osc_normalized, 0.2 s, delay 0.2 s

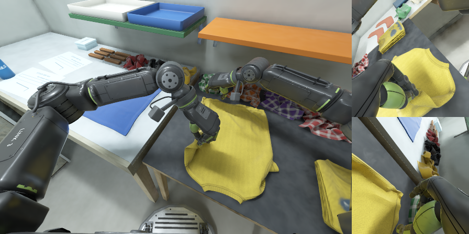R 610 -177 58, 32 -14 -94, 50 87 4, 40, tips 15 9 125, 15 85 126, 6 44 74, -10 40 66, -21 39 60. L 325 -75 99, -2 -3 -100, 44 90 -3, 0, tips 12 -46 123, 21 -44 123, 3 -53 128, -13 -47 122, -28 -49 109. Base. Camera 101 0 473, 66 1 -75, 2 -100 0

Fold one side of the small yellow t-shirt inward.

[0.005, 0.024, -0.008, 0.000, 0.014, 0.013, 0.58, -0.002, 0.010, 0.000, -0.001, -0.006, 0.001, 0.000, 0.000, 0.000, 0.000, 0.000, 0.000, 0.000, 0.000, 0.000, 0.000, 0.000, 0.000, 0.000, 0.000, 0.000, 1.00, 0.000, 0.000, 0.000, 0.000, 0.000, 0.000, 0.000, 0.000, 0.000, 0.000, 0.000, 0.000, 0.000, 0.000, 0.000, 0.000, 0.000, 0.000]
